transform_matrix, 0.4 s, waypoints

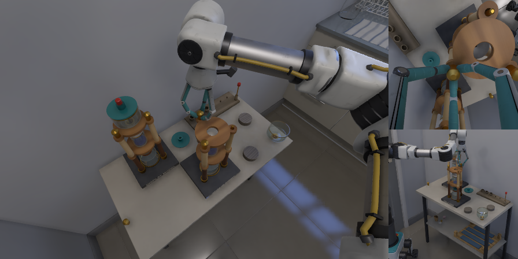R 299 -672 343, 3 3 -100, 13 99 3, 12, tips 0 -13 198, 11 7 198, -10 7 198. Base. Camera 188 -298 835, 19 -53 -83, -96 -28 -4
matrix: -0.991 0.130 0.034 0.299 0.131 0.991 0.030 -0.672 -0.030 0.034 -0.999 0.343; gripper: 0.012; thumb: 0.000 -0.013 0.198; index: 0.011 0.007 0.198; middle: -0.010 0.007 0.198
base: 0.000 0.000 0.000

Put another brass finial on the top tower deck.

matrix: -0.991 0.130 0.033 0.299 0.131 0.991 0.031 -0.673 -0.029 0.035 -0.999 0.344; gripper: 0.018; thumb: 0.000 -0.016 0.198; index: 0.014 0.008 0.198; middle: -0.013 0.008 0.198
